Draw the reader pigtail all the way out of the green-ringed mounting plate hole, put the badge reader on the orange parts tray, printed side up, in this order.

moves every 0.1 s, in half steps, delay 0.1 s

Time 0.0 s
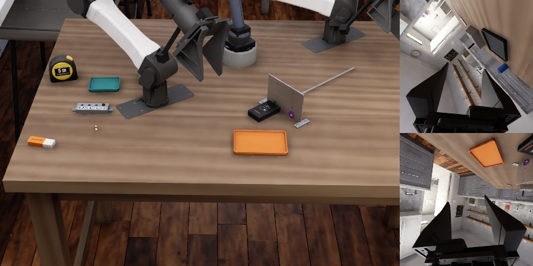C537 R506698565558554439554531578075 L628711640542520411570555546075

hold
R506504503502494504500
R513512507503482511500
R524522512506466522500
R539532520508448529500
R547538526512436531500
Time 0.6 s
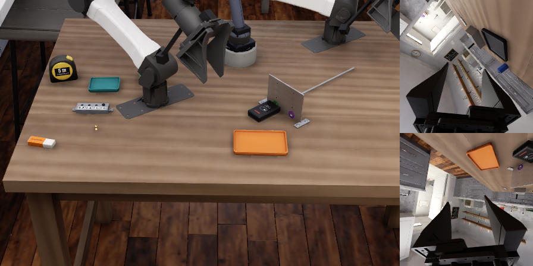C537 R508701566560558445545533583075 L628711640542520411570555546075

R552544532516428529500
R555548538521424525500
R558552541523422519500
R556556542527422515500
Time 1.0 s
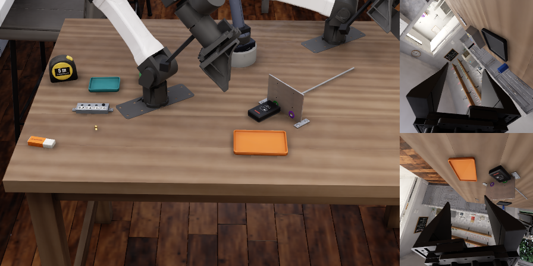C537 R517709571564573476502529596075 L628711640542520411570555546075

R555560544530424512500
R551558542530432509500
R545550540528442505500
R538540533523454502500
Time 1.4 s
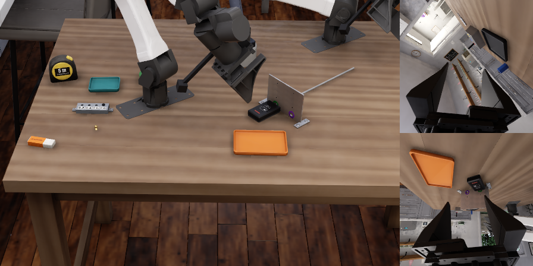C537 R526719578559579517458512590075 L628711640542520411570555546075

R529530527520464499500
R520518519514476500500
hold
R509500505
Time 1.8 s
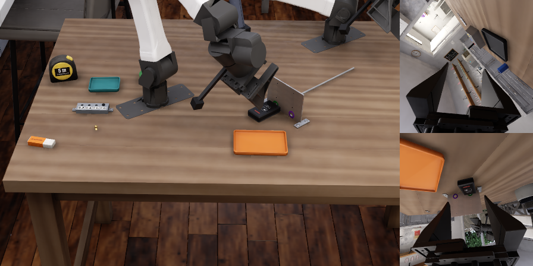C537 R531726583552576539439501579075 L628711640542520411570555546075

hold
hold
R513504510
R526516519501496499500
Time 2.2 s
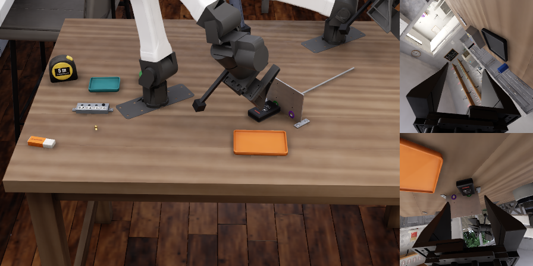C537 R531726583551576540438500578075 L628711640542520411570555546075

R535530527501496499500
R531544532501496501500
R521550528
R513548521502498504500
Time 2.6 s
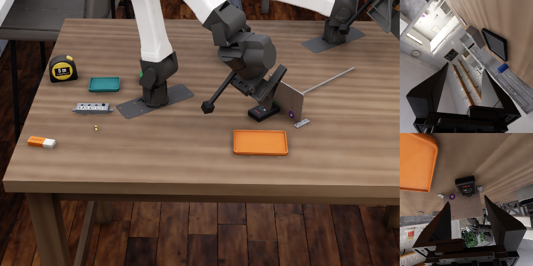C537 R536730587551575542436501577075 L628711640542520411570555546075

R509540514500500506500
R505534510500500506479
R500528506
R496524504
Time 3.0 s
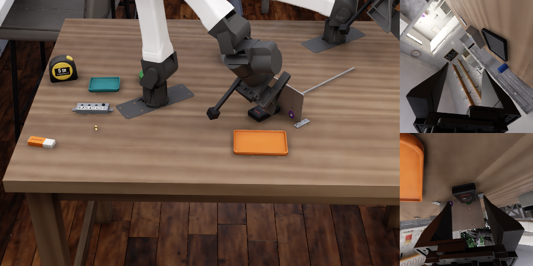C537 R539736589550576543435499576060 L628711640542520411570555546075

R496520504
hold
hold
R497508500500502503460
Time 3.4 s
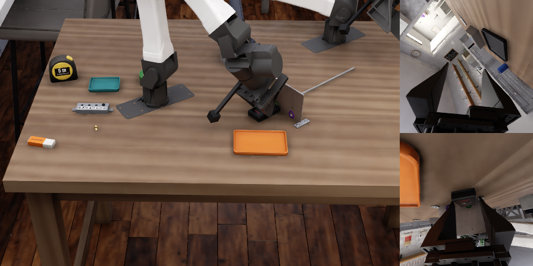C537 R539738590549576543435499576054 L628711640542520411570555546075

R496508502500502503460
R496508502500502503460
R496508502500500503490
R496508502500500503490
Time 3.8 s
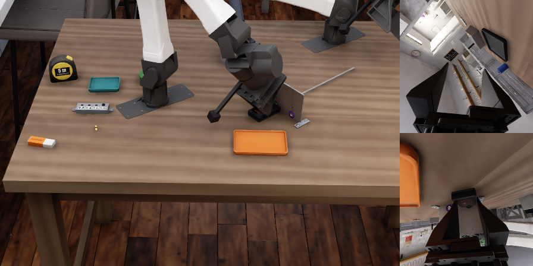C537 R539738590550576543436499576042 L628711640542520411570555546075

R496508502500500503490
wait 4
R487502493
R477494484
R458486471
R442474459
R428462448499500501500
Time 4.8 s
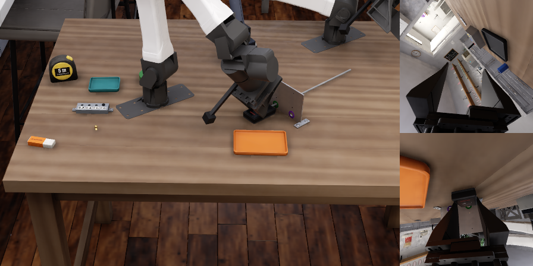C537 R534738587548576543436498577042 L628711640542520411570555546075

R419454440499498501500
R416450432499500501500
R416448426496502502500
R421450417494506503500
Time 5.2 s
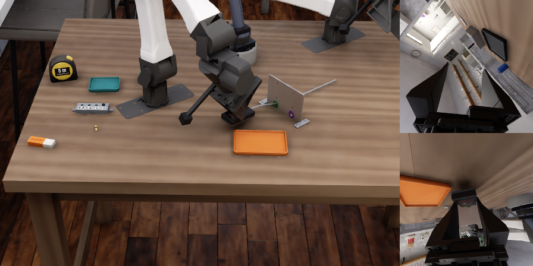C537 R520732576546578542436496577042 L628711640542520411570555546075

R425454410493510504500
R431460402493512504500
R435462397493514504500
R439464390492516506500
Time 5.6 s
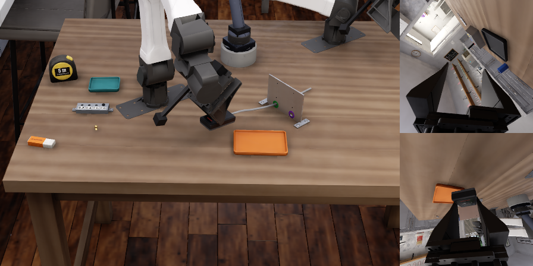C537 R507725561546581536441498580042 L628711640542520411570555546075

R442466387490518505500
R446470386490518505500
R447476387490518505500
R456480401492518506500
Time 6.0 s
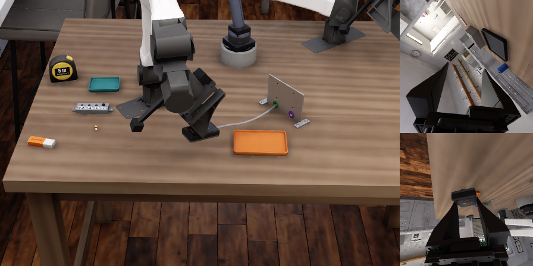C537 R498719542547584526449501586042 L628711640542520411570555546075

R465482418493514504500
R479486450496510502500
R489492473
hold
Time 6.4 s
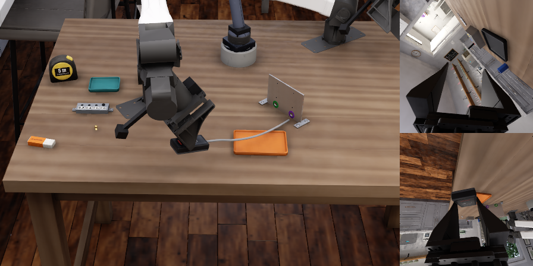C537 R493717529547586519456504590042 L628711640542520411570555546075

hold
hold
R494490497503508497500
R493482499503518491500
R496468502505530483500
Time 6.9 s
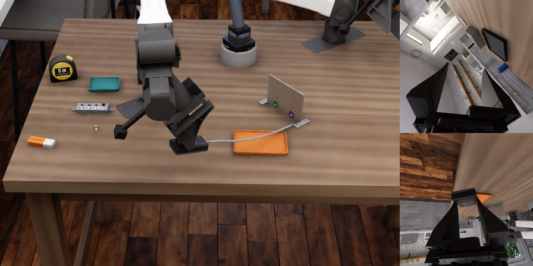C537 R492717529547586519457504590042 L628711640542520412570555546075

R503452506506538476500
R515436517506542467500
R530424526507544463500
R554418542509540459500
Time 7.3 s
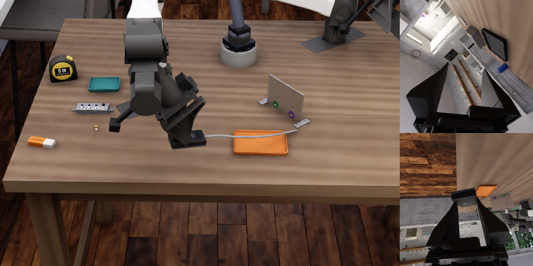C537 R492712529559580512475504597042 L628711640542520411570555546075

R577422556512536459500
R598436562510528463500
R618456567508518469500
R627484573
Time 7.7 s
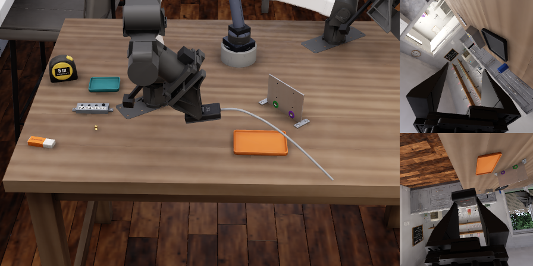C537 R503700537576565500498502600042 L628711640542520411570555546075

R624510576504504490500
R614540575501500501500
R598566568500500511500
R574590559499500518500
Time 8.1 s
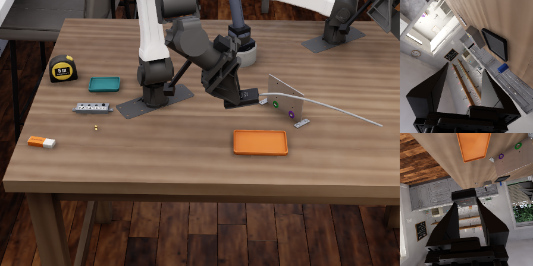C537 R523701549580560499502499600042 L628711640542520411570555546075

R552602547499500521500
R534600534499500521500
R520594522498500520500
R512578511499500516500
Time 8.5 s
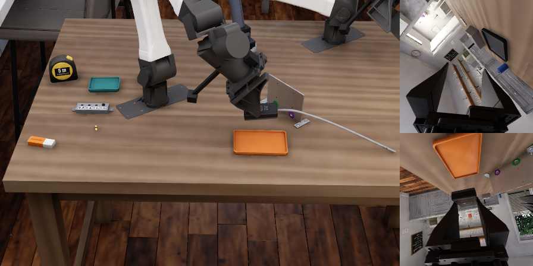C537 R533717557572570500502499600042 L628711640542520411570555546075

R504562504499500513500
R504538501
R503520500
hold
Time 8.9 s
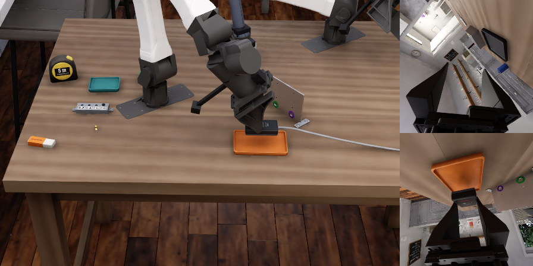C537 R534728559566576500502499600042 L628711640542520411570555546075

hold
R501518501500500500500
R499532501501500501500
R496540502
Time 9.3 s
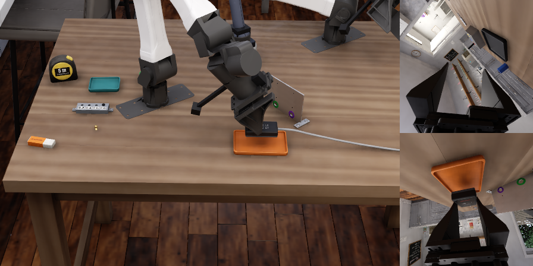C537 R534729559565576500501499600042 L628711640542520411570555546075

R497536500501500501500
R500530500
R501524499
R500522497
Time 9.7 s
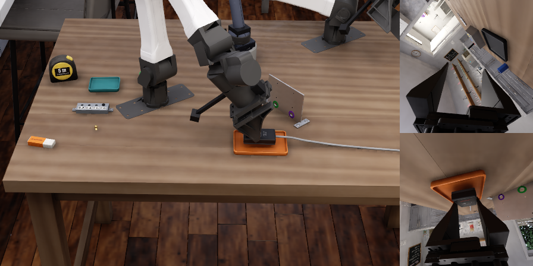C537 R533735559564577501502497600042 L628711640542520411570555546075

R500518497
hold
hold
hold
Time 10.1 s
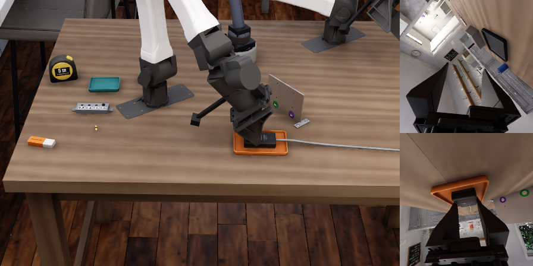C537 R534737559565576500502498600042 L628711640542520411570555546075

R496510502501500501511
hold
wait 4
R496506502
R493492502
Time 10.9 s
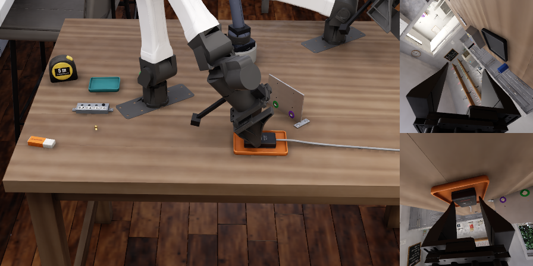C537 R534737559565576500502498600053 L628711640542520411570555546075

R489472503
R483440503500498497500
R480408498497498494511
R470392494495498490500
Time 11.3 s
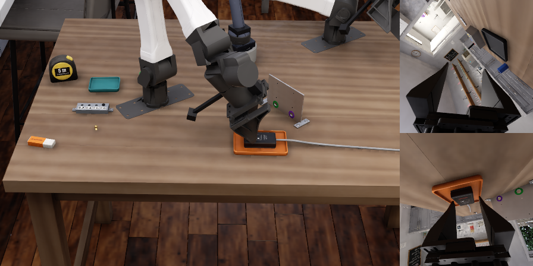C537 R531733560563577502502496600053 L628711640542520411570555546075

R456392497497500489516
R442404500498500487500
R436414503500500489500
R445432503500498489500
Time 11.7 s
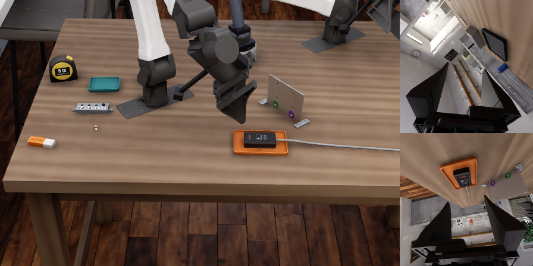C537 R523717559568574500502498600075 L628711640542520411570555546075

R458448501
R475466501498498493500
hold
hold
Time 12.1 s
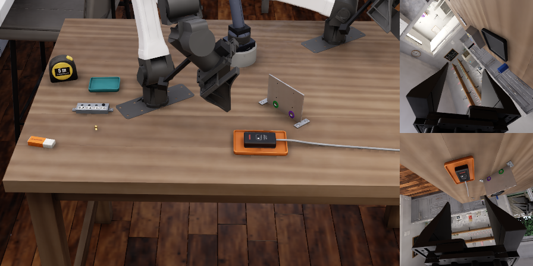C537 R516710560570571501501497600075 L628711640542520411570555546075

hold
R501486499
hold
hold
hold
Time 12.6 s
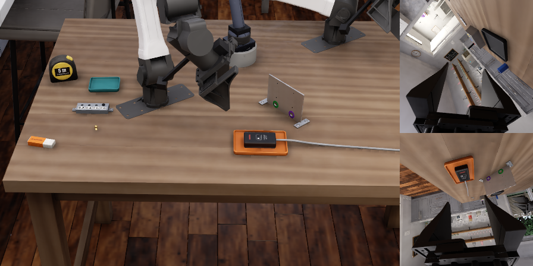C537 R515710560570571501502497600075 L628711640542520411570555546075

hold
hold
hold
hold
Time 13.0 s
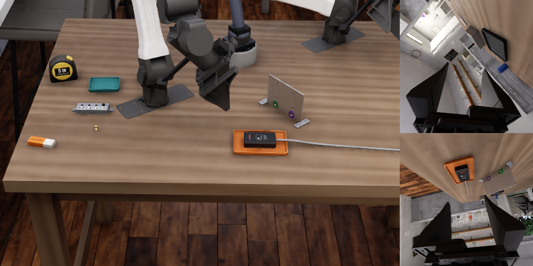C537 R515710560570571501502497600075 L628711640542520411570555546075

hold
hold
hold
hold
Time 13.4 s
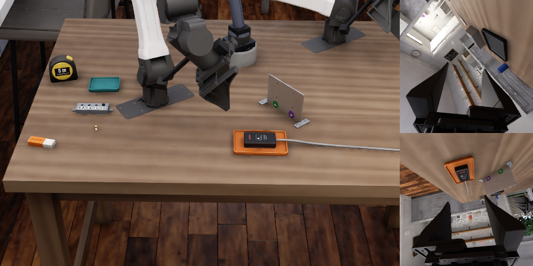C537 R515710560570571501502497600075 L628711640542520411570555546075

done
